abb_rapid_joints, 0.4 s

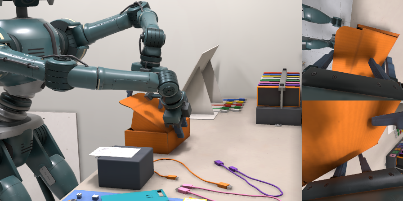R joints 80 6 -90 43 -63 64 23, 597 43 54, -3 60 -80, -6 80 60, 35. L joints 110 17 -115 83 -59 79 -29, 464 54 136, -17 -3 -98, 98 6 -17, 102. Torso joints 362. Base. Camera 1144 -1317 432, -42 89 -19, 90 43 -3
T_ROB_R: MoveAbsJ [80.0,6.5,-89.7,43.0,-62.6,64.1,22.9], vmax, fine, tool0;
T_ROB_R: g_MoveTo 35.1;
T_ROB_L: MoveAbsJ [109.9,16.8,-114.6,83.4,-58.6,78.7,-29.3], vmax, fine, tool0;
T_ROB_L: g_MoveTo 102.2;
Set_torso [361.8];
Set_base [0.0,0.0,0.0];

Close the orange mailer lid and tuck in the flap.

T_ROB_R: MoveAbsJ [79.9,6.4,-89.7,42.8,-62.4,64.4,22.9], vmax, fine, tool0;
T_ROB_L: MoveAbsJ [115.2,17.9,-119.3,96.8,-73.4,65.9,-15.5], vmax, fine, tool0;
T_ROB_L: g_MoveTo 99.5;
Set_base [0.1,-0.1,0.0];
